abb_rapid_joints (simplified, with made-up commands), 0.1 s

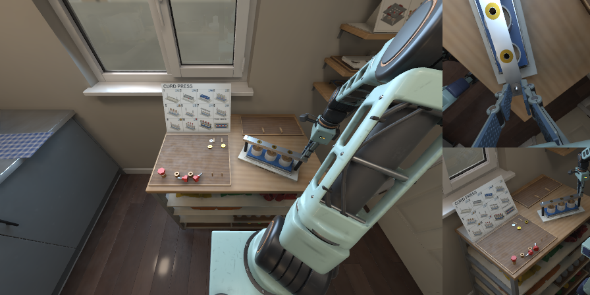R joints 36 24 4 108 -2 48 -94, 420 -250 1029, 1 0 -100, 89 -46 1, 21. Torso joints 428. Base. Camera -2 135 1561, 65 0 -76, 1 -100 0
MoveAbsJ [35.7,24.1,3.7,107.9,-2.0,47.6,-93.8], v10, fine, tool0;
g_MoveTo 20.9;
Set_torso [428.1];
Set_base [0.0,0.0,0.0];

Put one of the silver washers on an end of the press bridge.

MoveAbsJ [35.6,24.1,3.7,108.0,-2.0,47.6,-93.7], v20, fine, tool0;
g_MoveTo 31.2;
Set_base [-0.1,0.0,0.0];
